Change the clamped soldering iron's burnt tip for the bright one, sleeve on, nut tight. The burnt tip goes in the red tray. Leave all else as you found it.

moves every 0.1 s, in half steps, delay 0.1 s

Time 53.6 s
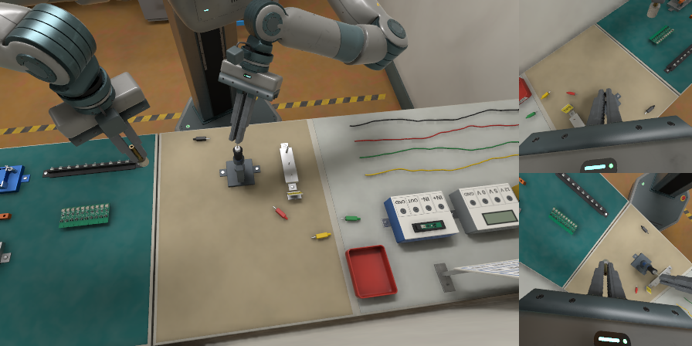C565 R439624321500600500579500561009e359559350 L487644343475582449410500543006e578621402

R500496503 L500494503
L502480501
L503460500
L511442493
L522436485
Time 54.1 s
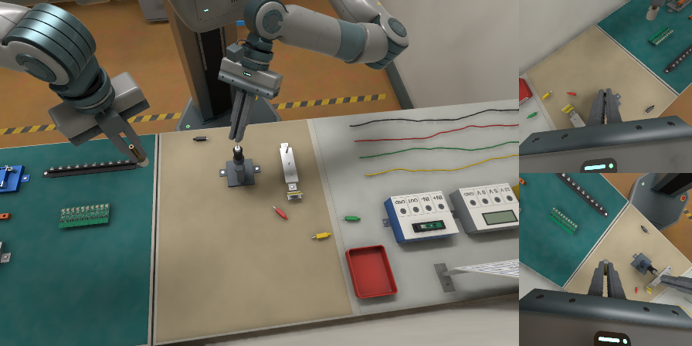C565 R439624321500600500579500561009e359559350 L487641343475582449410500543005e578619401

L552450457
L578472437
L596494420497496500500
L600508416494492501500
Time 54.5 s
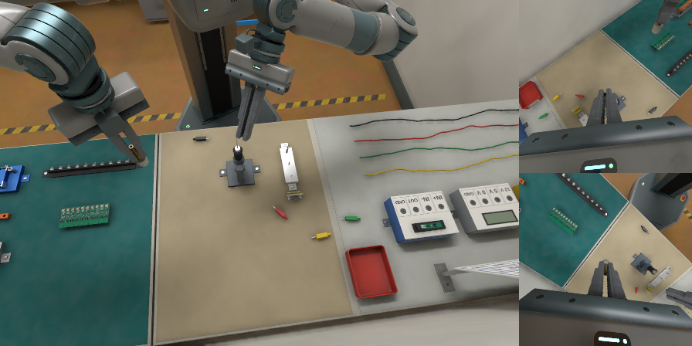C565 R439624321500600500579500561009e359559350 L494633336475582449410500544005e581613402

L601522414492488501500
L600532416492484501500
L600540416489480501500
L600544416489478501500
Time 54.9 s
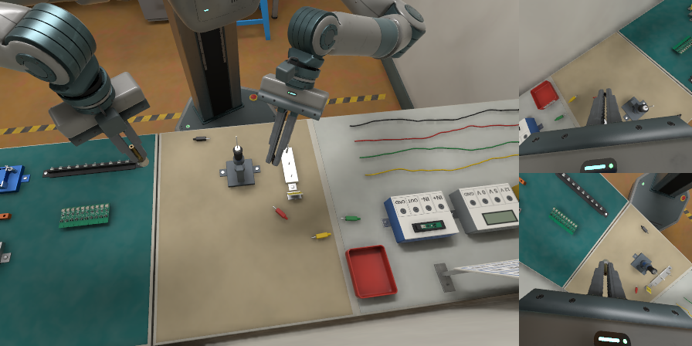C565 R439624321500600500579500561009e359559350 L511636321477580445408500538005e587615407

L600546416487478500500
L599548417489478501500
R500498503 L599546417489478501500
L599546417489478501500
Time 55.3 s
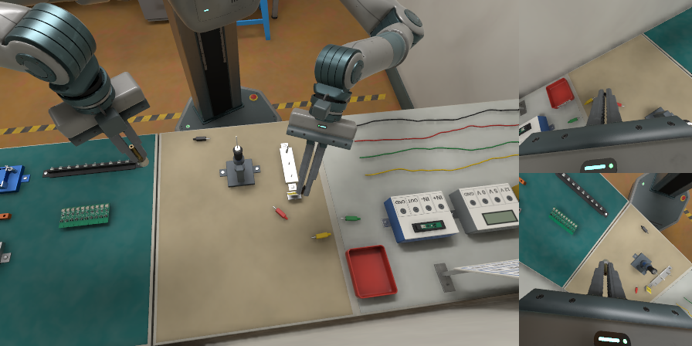C565 R439624321500600500579500561009e359559350 L528644306484577438404501527005e590620410

L599546417487478500500
L599546417486478502500
L597546419486478502500
L597546419486478502500
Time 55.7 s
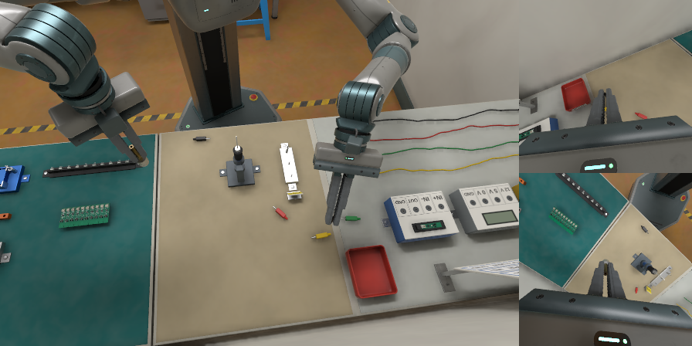C565 R439624321500600500579500561009e359559350 L545652292491573432401501514005e589625411

L597544419487478500500
L597546419489478501500
L595550422489478501500
L586552427489480501500
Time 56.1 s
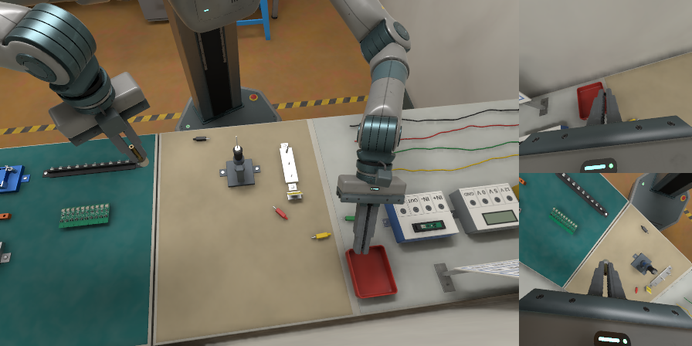C565 R439624321500600500579500561009e359559350 L562661277499568427400501502005e584627408

L563552450492484501500
L535548472
L514532488
L504514498498498499500
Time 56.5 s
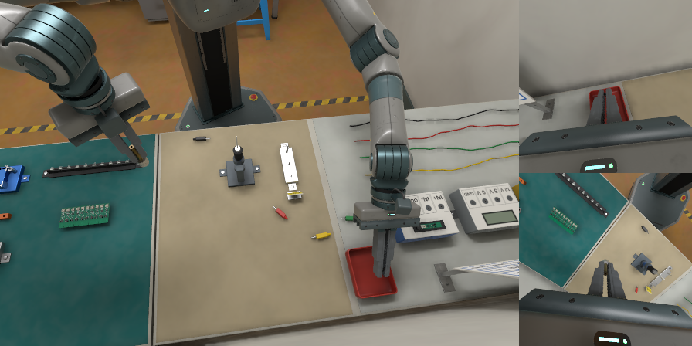C565 R439624321500600500579500561009e359559350 L574671267506565424400500492005e576629403

hold
hold
hold
L498512503
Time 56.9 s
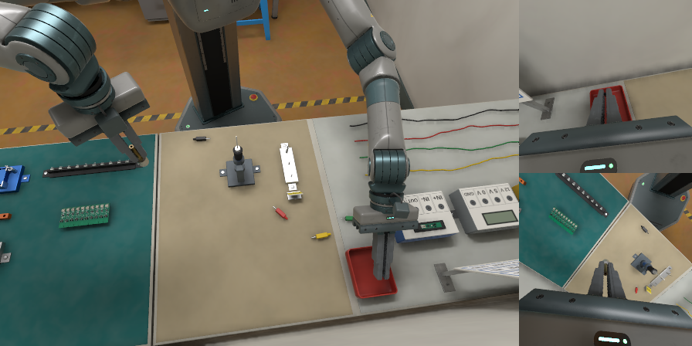C565 R439624321500600500579500561009e359559350 L574672266507565424400500491005e575629403

L498528503
L498544503
L499552504
L501550506
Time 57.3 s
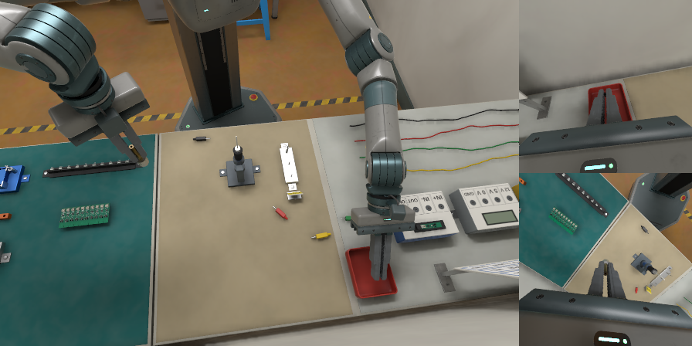C565 R439624321500600500579500561009e359559350 L574676266507565424400500491005e574631403

L499540504
L499524504
hold
hold
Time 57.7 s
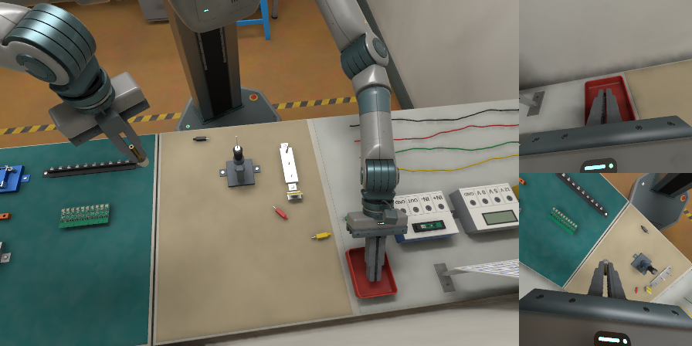C565 R439624321500600500579500561009e359559350 L574684266507565424400500491005e572634403

L500498503
hold
hold
L500496503499500502519
hold
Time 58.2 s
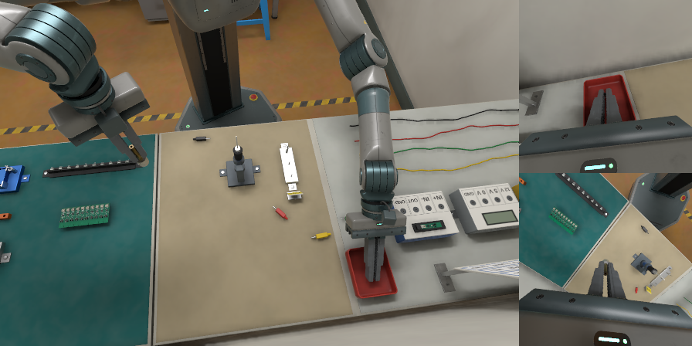C565 R439624321500600500579500561009e359559350 L574685266507565424400500491005e572634403

hold
hold
L499488507
L500468513
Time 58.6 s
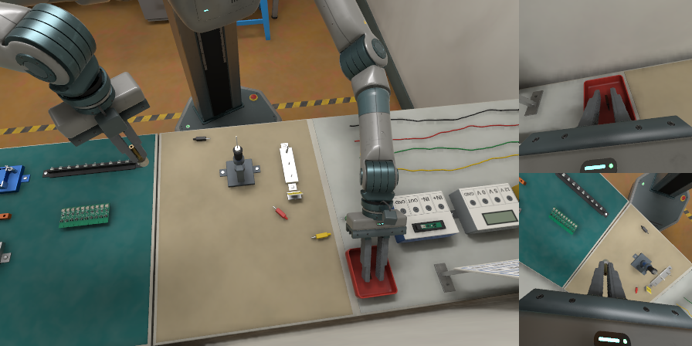C565 R439624321500600500579500561009e359559350 L574685266506564424400499491024e572634403

L498440522
L496410530
L487400548501502498500
L473408570504504498500
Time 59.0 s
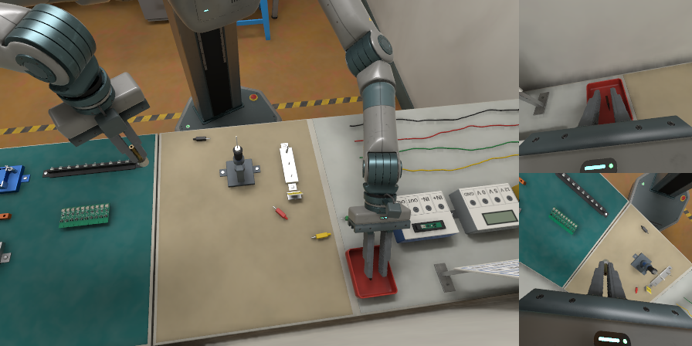C565 R439624321500600500579500561009e359559350 L574677269506564424400500491024e577633406

L456434590506508499500
L444462606508510499500
L435486614510512500500
L431498616512512502500
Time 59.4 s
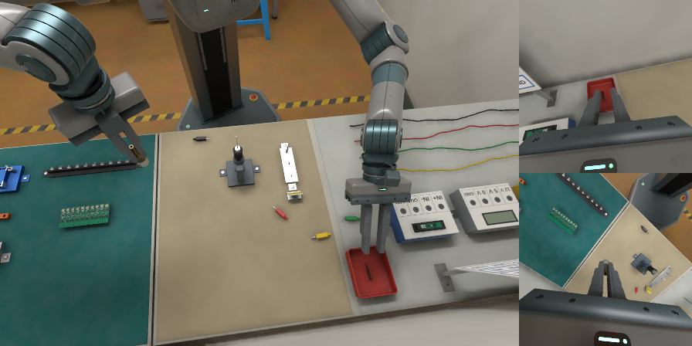C565 R439624321500600500579500561009e359559350 L567664282505566425400501495024e588632414

L430504618512512502500
L431504619513512500500
L430504621513512500500e530510539
L431504619513512500500e528506535
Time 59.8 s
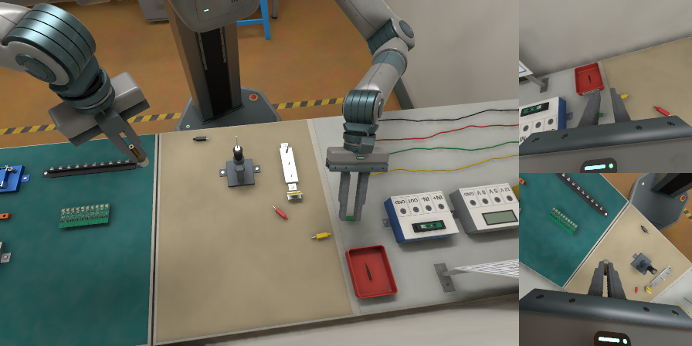C565 R439624321500600500579500561009e359559350 L556664302500570429400501501024e596636422

L431504619512512502500e524506531
L430504618512512502500
L431504619513512500500
L428504619513512500500
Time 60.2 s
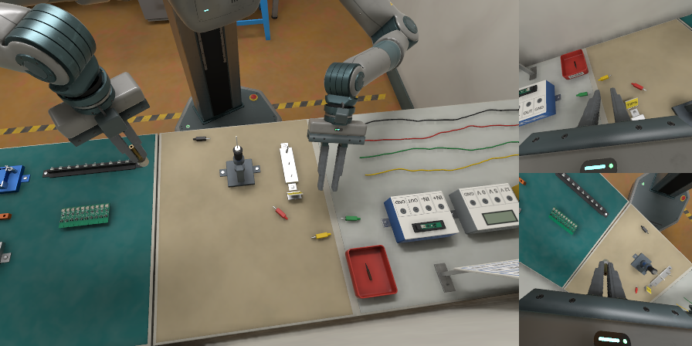C565 R439624321500600500579500561009e359559350 L544664322496575433400501508024e600637429

L430504621513512500500
L430504621513512500500
L434510616511512499500
L438522607510512500500e497516510
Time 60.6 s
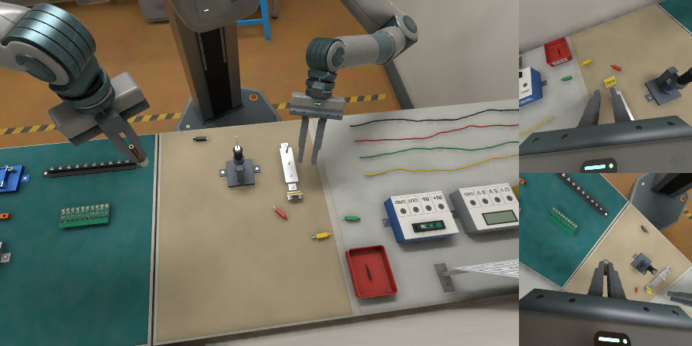C565 R439624321500600500579500561009e359559350 L532665342492579439401501514024e602639432

L450534586508510499500
L468544554507506501500
L483540528
hold
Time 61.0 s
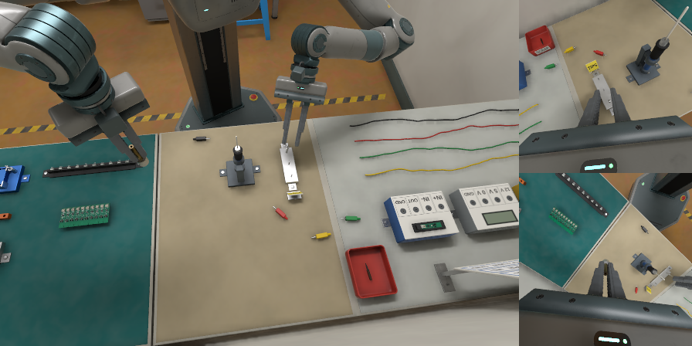C565 R439624321500600500579500561009e359559350 L523671357489582443402501520024e601644434

hold
hold
hold
L502512501
L502526501
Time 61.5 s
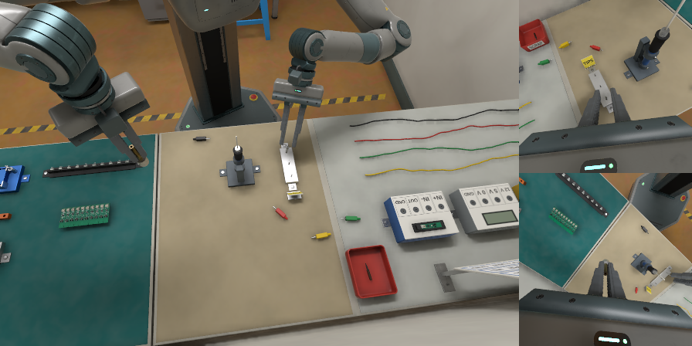C565 R439624321500600500579500561009e359559350 L523673358489582444402500520024e600645435

L503540502
L503544502
L503542502
L500536503
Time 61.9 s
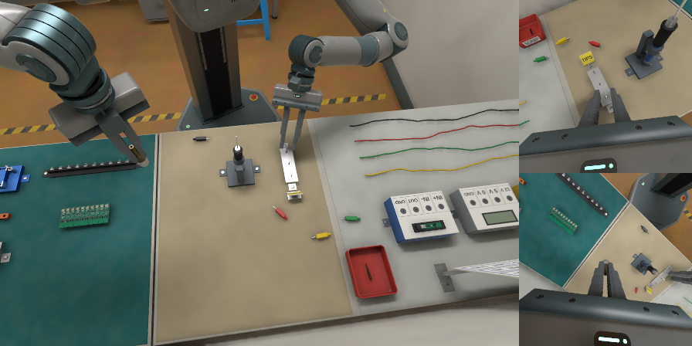C565 R439624321500600500579500561009e359559350 L523679357489582444402500520024e600648437

L500522503
hold
hold
hold
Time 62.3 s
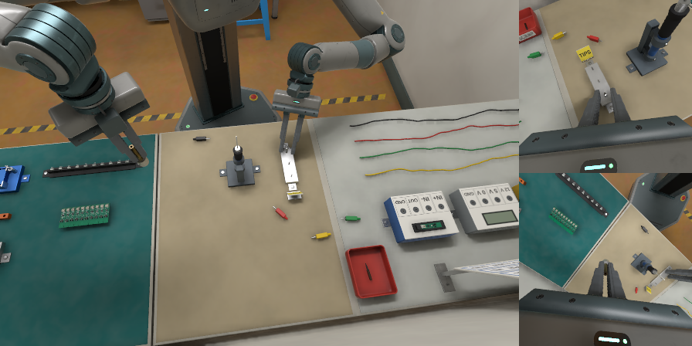C565 R439624321500600500579500561009e359559350 L523684358489582444402500520024e600651439

L500498503500500500475
hold
hold
hold
L499494502
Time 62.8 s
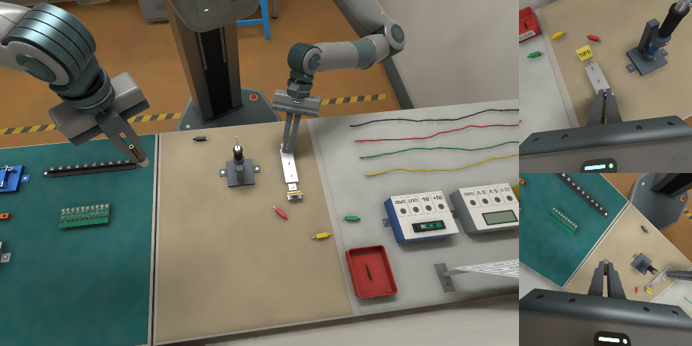C565 R439624321500600500579500561009e359559350 L523684358489582444402500520005e600651439

L500478500
L500458500
L496434499500502500500
L490414497499506502500e505448461
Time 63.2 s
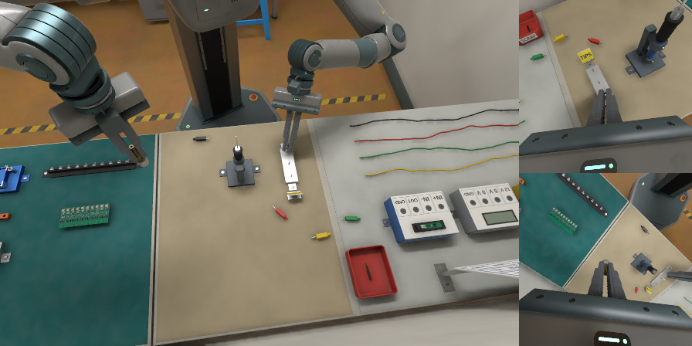C565 R439624321500600500579500561009e359559350 L523680357489582444402500520005e600649438

L477398494499510502500e501436447
L467384490500514500500
L457380486500518500500
L456378485500518500500
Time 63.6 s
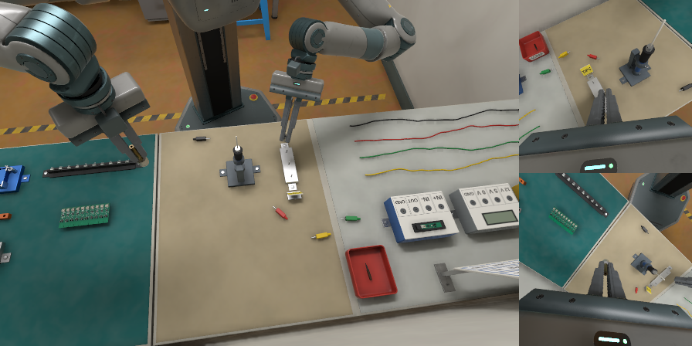C565 R439624321500600500579500561009e359559350 L519662356485582445403500526005e600639430

L453380486500520500500
L451380484500518500500
L442386480500518500500
L431396474500516500500
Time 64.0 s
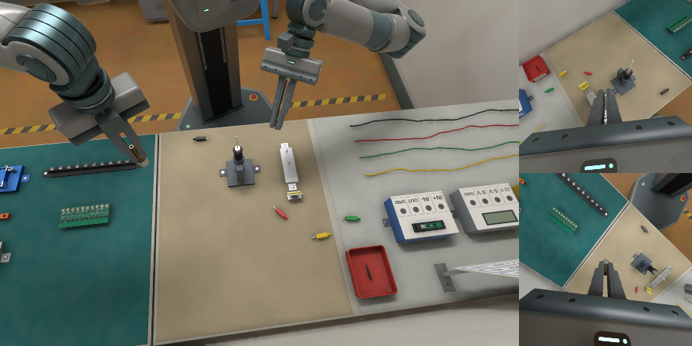C565 R439624321500600500579500561009e359559350 L511642353479582447407500537005e596626418

L412424466499512502500
L401452460497508500500
L403486461
L419508467
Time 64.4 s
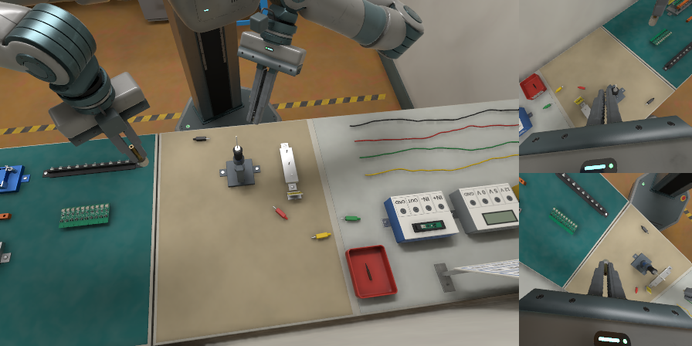C565 R439624321500600500579500561009e359559350 L496630346475582449410500543005e585615405

L449524480
L476530491
L494528501
L500522503
